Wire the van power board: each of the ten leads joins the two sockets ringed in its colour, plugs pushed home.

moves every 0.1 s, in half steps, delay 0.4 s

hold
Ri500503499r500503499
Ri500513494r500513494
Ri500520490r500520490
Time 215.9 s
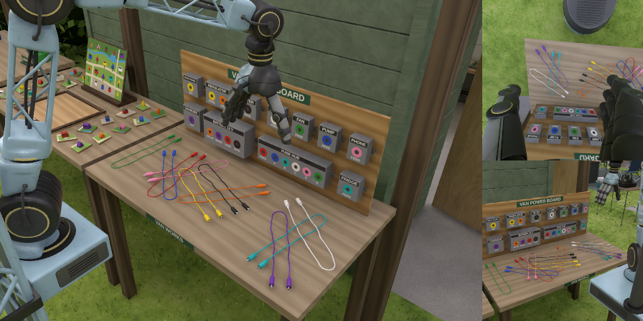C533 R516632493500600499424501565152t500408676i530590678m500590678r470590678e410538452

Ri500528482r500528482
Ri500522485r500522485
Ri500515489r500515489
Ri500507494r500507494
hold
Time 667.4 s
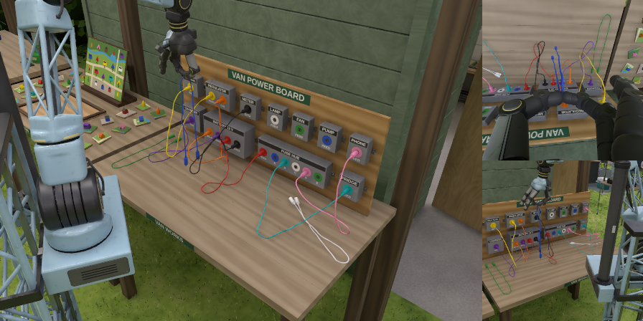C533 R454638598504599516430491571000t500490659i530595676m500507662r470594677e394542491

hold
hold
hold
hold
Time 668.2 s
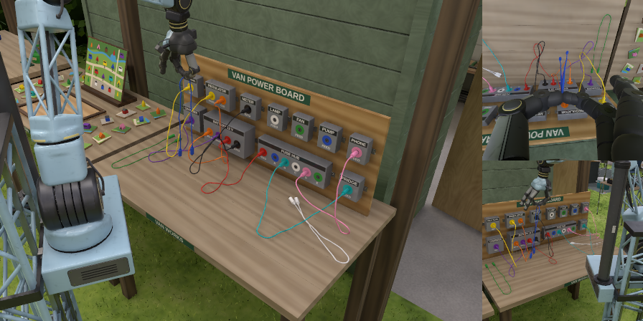C533 R454638598504599516430491571000t500490659i530595676m500507662r470594677e394542491

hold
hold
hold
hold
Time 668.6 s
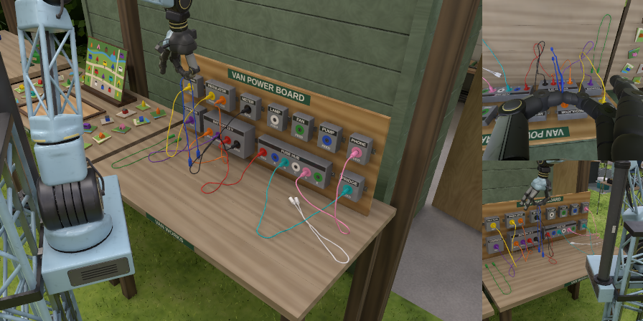C533 R454638598504599516430491571000t500490659i530595676m500507662r470594677e394542491

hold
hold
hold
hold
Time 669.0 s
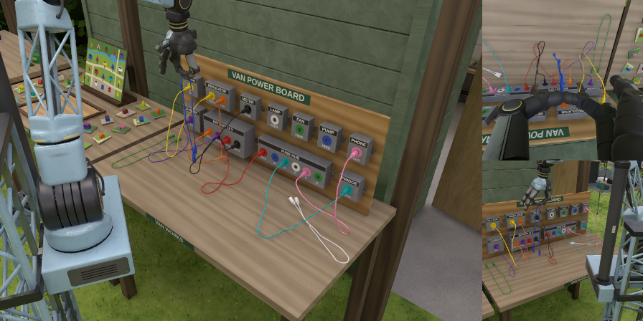C533 R454638598504599516430491571000t500490659i530595676m500507662r470594677e394542491

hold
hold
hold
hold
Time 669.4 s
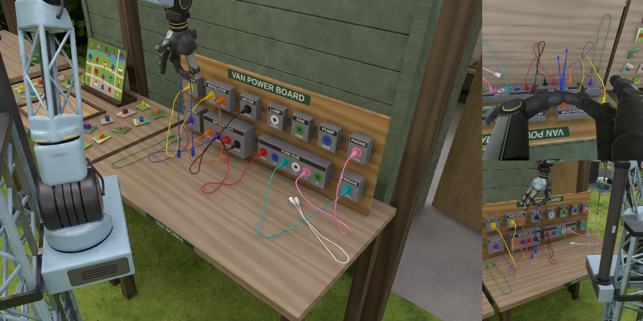C533 R454638598504599516430491571000t500490659i530595676m500507662r470594677e394542491

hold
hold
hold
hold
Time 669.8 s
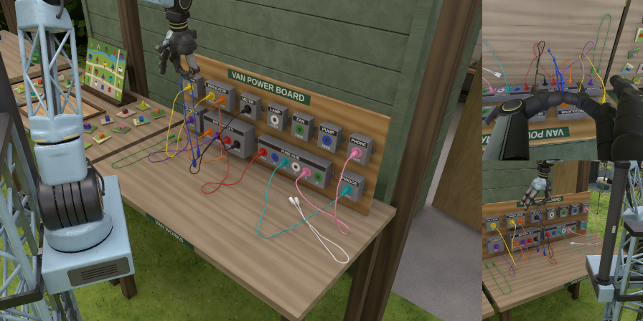C533 R454638598504599516430491571000t500490659i530595676m500507662r470594677e394542491

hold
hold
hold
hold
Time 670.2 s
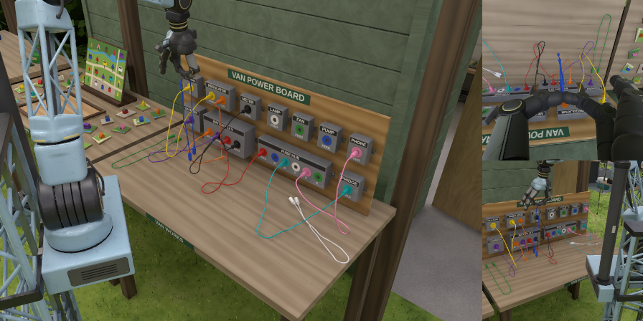C533 R454638598504599516430491571000t500490659i530595676m500507662r470594677e394542491

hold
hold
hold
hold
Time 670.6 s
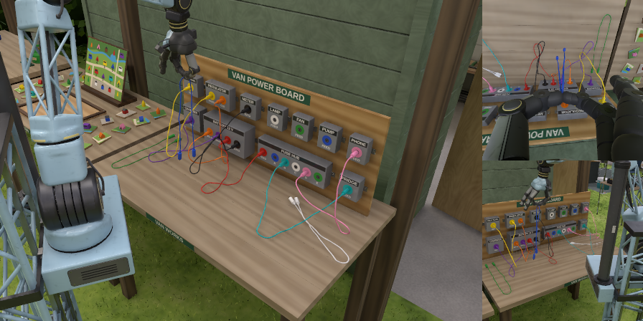C533 R454638598504599516430491571000t500490659i530595676m500507662r470594677e394542491

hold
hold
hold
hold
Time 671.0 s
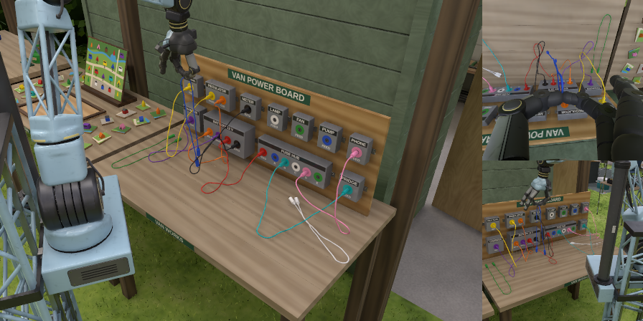C533 R454638598504599516430491571000t500490659i530595676m500507662r470594677e394542491

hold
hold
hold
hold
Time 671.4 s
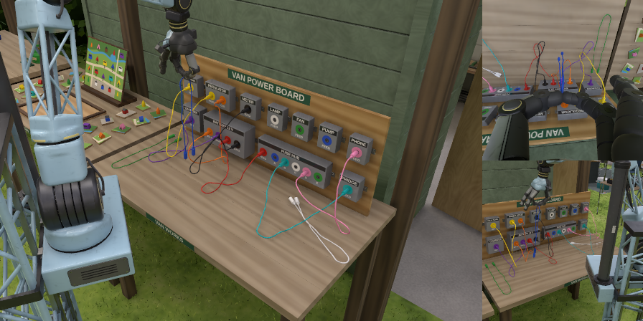C533 R454638598504599516430491571000t500490659i530595676m500507662r470594677e394542491

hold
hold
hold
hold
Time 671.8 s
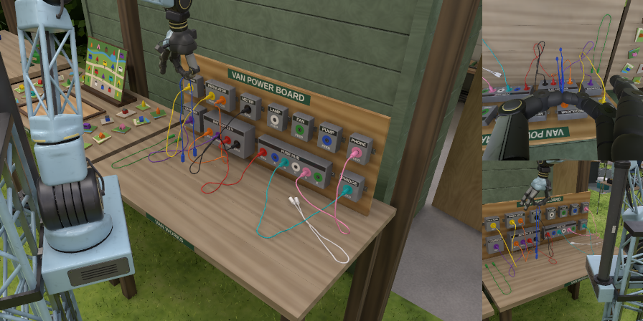C533 R454638598504599516430491571000t500490659i530595676m500507662r470594677e394542491

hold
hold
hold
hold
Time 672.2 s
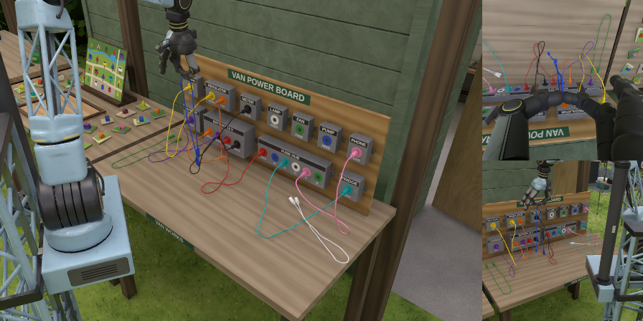C533 R454638598504599516430491571000t500490659i530595676m500507662r470594677e394542491

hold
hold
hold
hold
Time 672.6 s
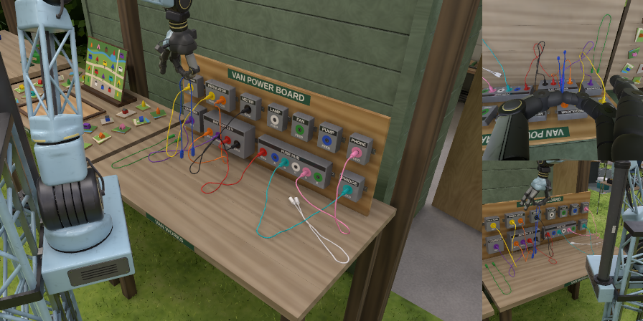C533 R454638598504599516430491571000t500490659i530595676m500507662r470594677e394542491

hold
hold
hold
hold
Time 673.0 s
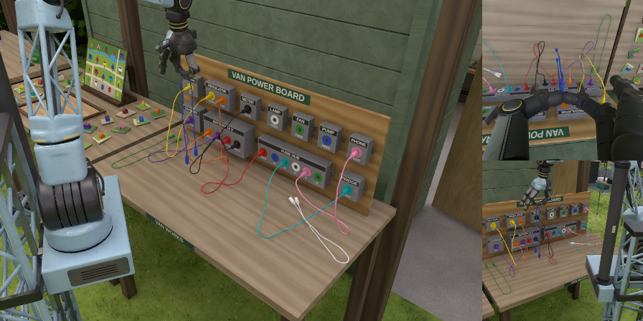C533 R454638598504599516430491571000t500490659i530595676m500507662r470594677e394542491

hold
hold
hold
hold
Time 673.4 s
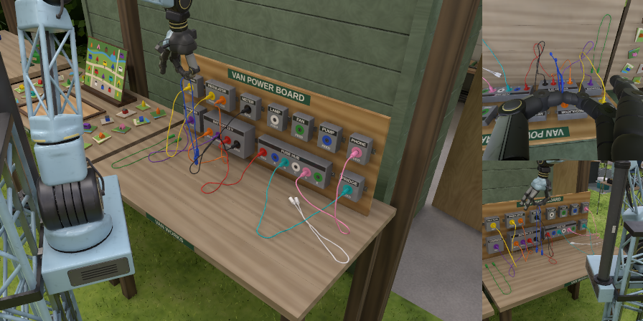C533 R454638598504599516430491571000t500490659i530595676m500507662r470594677e394542491

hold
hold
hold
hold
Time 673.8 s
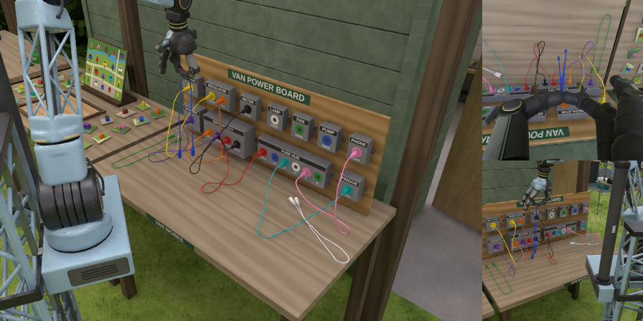C533 R454638598504599516430491571000t500490659i530595676m500507662r470594677e394542491

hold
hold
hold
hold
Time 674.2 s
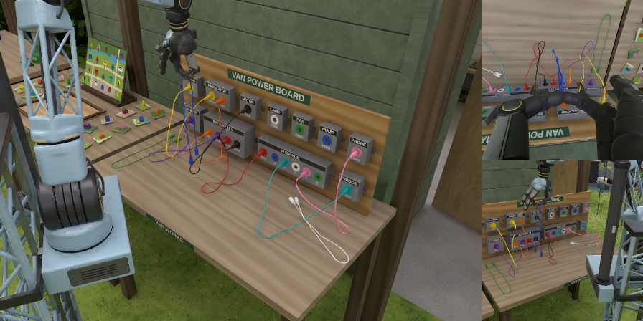C533 R454638598504599516430491571000t500490659i530595676m500507662r470594677e394542491

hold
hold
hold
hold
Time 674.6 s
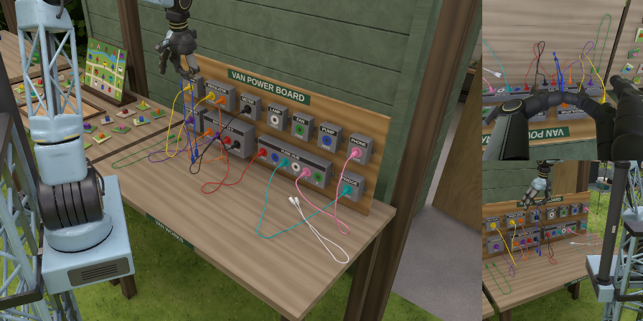C533 R454638598504599516430491571000t500490659i530595676m500507662r470594677e394542491

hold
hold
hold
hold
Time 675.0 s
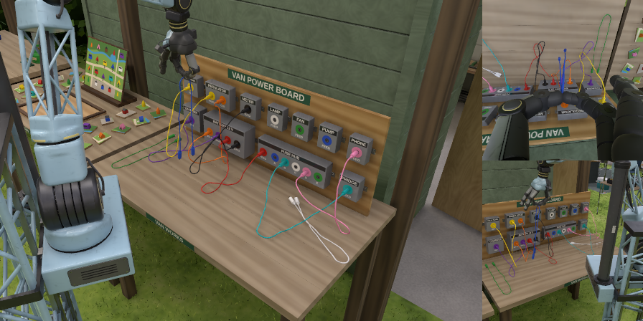C533 R454638598504599516430491571000t500490659i530595676m500507662r470594677e394542491

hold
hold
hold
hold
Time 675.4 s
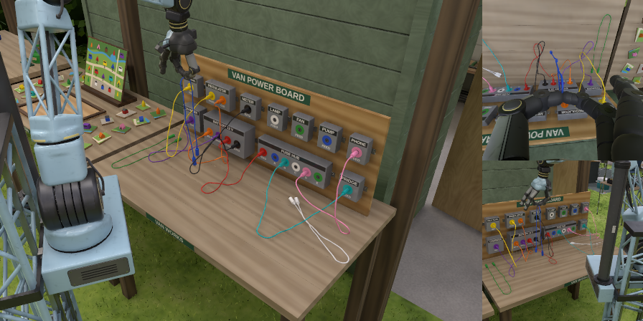C533 R454638598504599516430491571000t500490659i530595676m500507662r470594677e394542491

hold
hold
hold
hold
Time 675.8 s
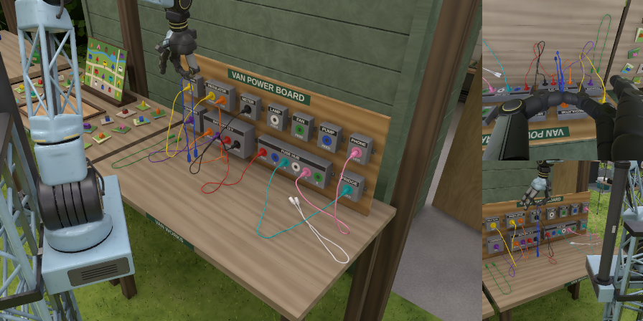C533 R454638598504599516430491571000t500490659i530595676m500507662r470594677e394542491

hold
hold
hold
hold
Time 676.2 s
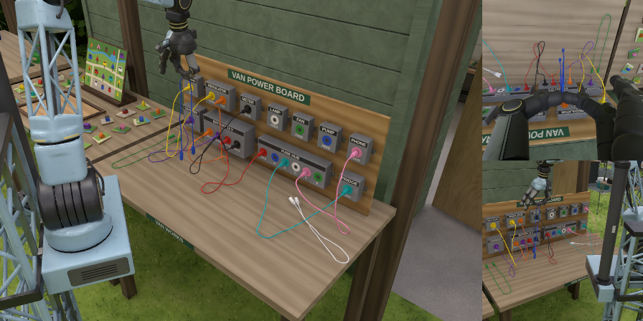C533 R454638598504599516430491571000t500490659i530595676m500507662r470594677e394542491

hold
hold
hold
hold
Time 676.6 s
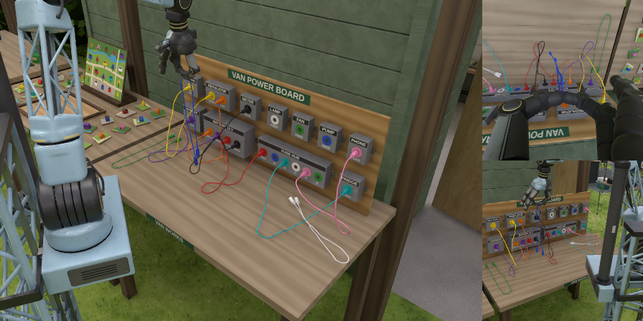C533 R455638598504599516430491571000t500490659i530595676m500507662r470594677e394542491

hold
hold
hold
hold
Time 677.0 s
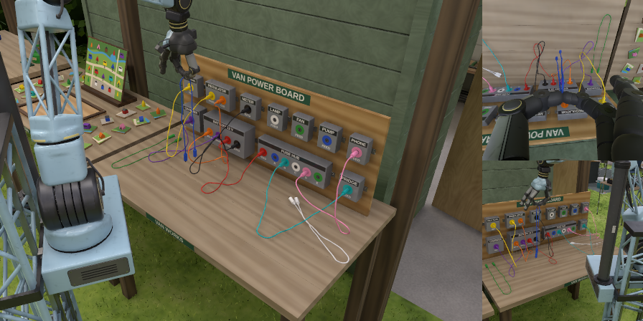C533 R454638598504599516430491571000t500490659i530595676m500507662r470594677e394542491

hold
R505488493
R509474486
R518454475501502501500e504490475
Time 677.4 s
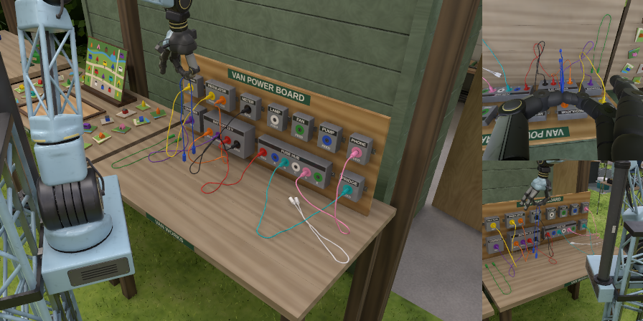C533 R454638598504599516430491571000t500490659i530595676m500507662r470594677e394542491

R527442464501504501500e500490470
R540434452501508501500e497490467
R555436442500512500500t500522483i500499500m500466471e496490469
R573448428500518500500t500523481m500463467e500492470
